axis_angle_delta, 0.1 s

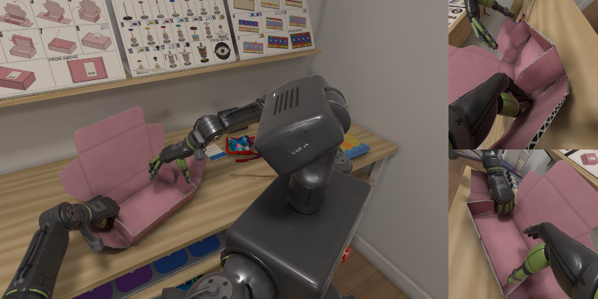R 469 -69 872, 11 8 -99, 81 57 13, 96, tips 15 -12 123, 21 106 124, 4 106 125, -13 107 122, -28 105 102. L 545 128 779, 36 -12 -93, -2 99 -14, 0, tips 13 -41 124, 21 -53 126, 5 -54 125, -12 -56 121, -36 -73 111. Base. Camera -79 387 1466, 49 -66 -57, -80 -61 2

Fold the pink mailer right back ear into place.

right position: -0.7 -1.2 0.0; rotation: 0.08 -0.08 -0.99 9.1; thumb: 0.0 0.0 0.0; index: 0.0 -0.1 0.0; ring: 0.0 0.0 0.0; little: 0.0 0.0 0.0
left position: 0.0 0.2 -0.5; rotation: 0.46 0.84 0.29 0.5; gripper: 0.0; thumb: 0.4 -1.7 -0.7; index: -0.1 0.9 -0.3; middle: 0.0 0.5 -0.2; ring: 0.0 0.2 0.0; little: 0.0 0.0 0.0
base: 0.0 0.0 0.0
